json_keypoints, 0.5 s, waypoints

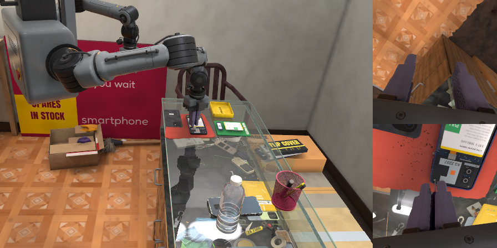R 515 -275 1020, 0 0 -100, 100 -6 0, 9. L 472 251 1061, 0 0 -100, 100 0 0, 50. Base. Camera -260 -1246 1723, 52 69 -50, 82 -56 9
{"right": {"points": [514.6, -275.0, 1139.7, 500.4, -274.1, 1019.6, 529.4, -275.8, 1019.7]}, "left": {"points": [472.1, 250.3, 1181.4, 507.2, 250.6, 1061.3, 436.9, 250.5, 1061.4]}, "base": [0.0, 0.0, 0.000]}

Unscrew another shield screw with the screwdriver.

{"right": {"points": [513.4, -275.3, 1144.5, 504.9, -270.7, 1024.5, 522.5, -280.2, 1024.5]}, "left": {"points": [471.9, 250.3, 1181.3, 506.9, 250.7, 1061.2, 436.6, 250.5, 1061.3]}, "base": [-0.1, 0.0, 0.000]}
